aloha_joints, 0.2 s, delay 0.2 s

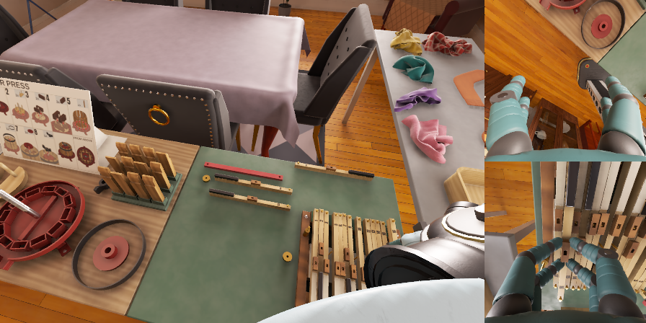R joints 40 117 -111 124 62 -24 -38, 108 -474 90, -1 1 -100, 53 85 0, 7, tips 19 -10 131, 19 13 132, -19 8 130, -19 -9 130. L joints 115 98 -100 123 -85 104 -64, 338 407 371, 0 0 -100, 0 -100 0, 112, tips 19 66 131, 19 -66 131, -19 -66 131, -19 66 131. Torso joints 836. Base. Camera 119 -31 729, 56 -25 -79, -41 -91 0
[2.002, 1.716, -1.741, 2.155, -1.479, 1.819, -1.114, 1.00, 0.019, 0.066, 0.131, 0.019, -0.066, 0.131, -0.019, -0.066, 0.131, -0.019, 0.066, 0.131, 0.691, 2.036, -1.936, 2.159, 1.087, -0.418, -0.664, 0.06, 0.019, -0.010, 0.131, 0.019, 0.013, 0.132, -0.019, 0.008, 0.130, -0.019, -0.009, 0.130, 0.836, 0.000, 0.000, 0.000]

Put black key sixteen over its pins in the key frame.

[2.002, 1.715, -1.742, 2.155, -1.479, 1.819, -1.114, 1.00, 0.019, 0.066, 0.131, 0.019, -0.066, 0.131, -0.019, -0.066, 0.131, -0.019, 0.066, 0.131, 0.682, 1.998, -1.926, 2.128, 1.116, -0.426, -0.683, 0.00, 0.019, -0.004, 0.129, 0.019, 0.002, 0.128, -0.019, 0.006, 0.129, -0.018, -0.007, 0.129, 0.836, 0.000, 0.000, 0.000]
